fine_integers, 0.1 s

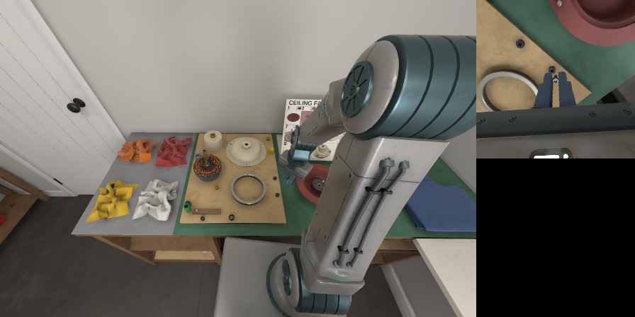R 405 -3 122, 0 1 -100, -60 -80 0, 8. Base. Camera 0 158 717, 64 7 -77, 10 -99 0
40547,-265,12160,-29752,9933,98,824,0,0,0

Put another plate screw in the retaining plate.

42274,-4616,12368,-29255,11504,-36,694,0,0,4
